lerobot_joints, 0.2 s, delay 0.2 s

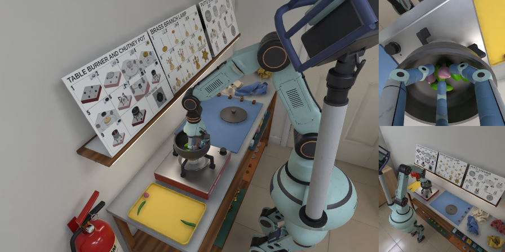R joints -12 16 110 -2 48 -19, 428 92 1013, 0 0 -100, 85 53 0, 31, tips 0 -24 146, 20 12 147, -21 12 146. Torso joints 292. Base. Camera 23 810 1791, 40 -67 -62, -88 -47 -7
{"j1.pos": -12.1, "j2.pos": 15.8, "j3.pos": 110.2, "j4.pos": -1.9, "j5.pos": 47.5, "j6.pos": -18.6, "grip.pos": 22, "thumb_x.pos": 0.0, "thumb_y.pos": -23.8, "thumb_z.pos": 146.5, "index_x.pos": 20.3, "index_y.pos": 11.7, "index_z.pos": 146.6, "middle_x.pos": -20.6, "middle_y.pos": 11.7, "middle_z.pos": 146.4, "t1.pos": 292.3, "forward.pos": 0.0, "left.pos": 0.0, "turn_left.pos": 0.0}

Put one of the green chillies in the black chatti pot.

{"j1.pos": -12.3, "j2.pos": 13.2, "j3.pos": 108.3, "j4.pos": -1.8, "j5.pos": 52.0, "j6.pos": -18.6, "grip.pos": 22, "thumb_x.pos": 0.0, "thumb_y.pos": -23.9, "thumb_z.pos": 146.5, "index_x.pos": 20.5, "index_y.pos": 11.6, "index_z.pos": 146.6, "middle_x.pos": -20.2, "middle_y.pos": 12.0, "middle_z.pos": 146.3, "t1.pos": 292.3, "forward.pos": 0.0, "left.pos": 0.0, "turn_left.pos": 0.0}
